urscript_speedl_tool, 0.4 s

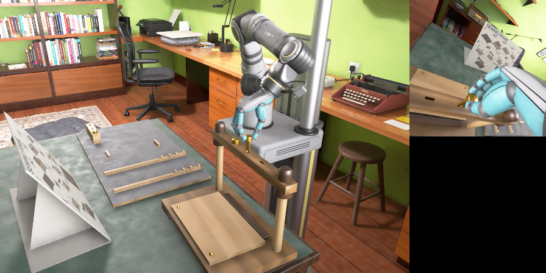R 109 345 757, 0 100 -9, -100 -1 -3, 13, tips 13 27 104, 20 52 106, 6 53 105. Base. Camera 620, 0 42 91, 100 0 0

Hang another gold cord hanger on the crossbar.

speedl(in_tool([-0.008, -0.001, 0.073, 0.00, 0.00, 0.00]), a=5)
rq_move(255)
set_thumb([0.000, -0.004, 0.001])
set_index([0.000, 0.000, 0.000])
set_middle([0.000, 0.002, 0.002])
set_base([0.000, 0.000, 0.000])
